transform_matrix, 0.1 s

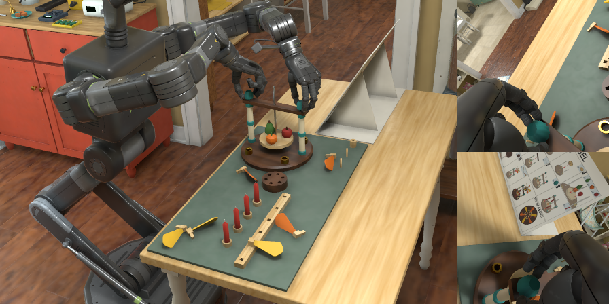R 365 172 198, 0 -1 -100, 68 74 -1, 29, tips 15 24 124, 24 69 125, 7 69 126, -9 40 65, -21 39 59. L 540 154 198, 0 0 -100, -84 54 0, 28, tips 15 -26 125, 24 -69 126, 7 -69 126, -10 -40 66, -21 -39 59. Base. Camera 1084 -1247 955, -42 74 -52, 89 45 -8
right matrix: -0.736 0.677 -0.001 0.365 0.677 0.736 -0.006 0.172 -0.003 -0.006 -1.000 0.198; gripper: 0.029; thumb: 0.015 0.024 0.124; index: 0.024 0.069 0.125; middle: 0.007 0.069 0.126; ring: -0.009 0.040 0.065; little: -0.021 0.039 0.059
left matrix: -0.539 -0.842 0.005 0.540 -0.842 0.539 0.004 0.154 -0.006 -0.002 -1.000 0.198; gripper: 0.028; thumb: 0.015 -0.026 0.125; index: 0.024 -0.069 0.126; middle: 0.007 -0.069 0.126; ring: -0.010 -0.040 0.066; little: -0.021 -0.039 0.059
base: 0.000 0.000 0.000

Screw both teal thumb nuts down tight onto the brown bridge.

right matrix: -0.930 0.369 0.000 0.365 0.369 0.929 -0.007 0.170 -0.003 -0.007 -1.000 0.197; gripper: 0.022; thumb: 0.015 0.028 0.124; index: 0.024 0.064 0.125; middle: 0.007 0.063 0.126; ring: -0.010 0.040 0.066; little: -0.021 0.039 0.060
left matrix: -0.202 -0.979 0.002 0.540 -0.979 0.202 0.005 0.153 -0.005 -0.001 -1.000 0.198; gripper: 0.020; thumb: 0.015 -0.030 0.125; index: 0.024 -0.063 0.126; middle: 0.007 -0.063 0.126; little: -0.021 -0.039 0.060
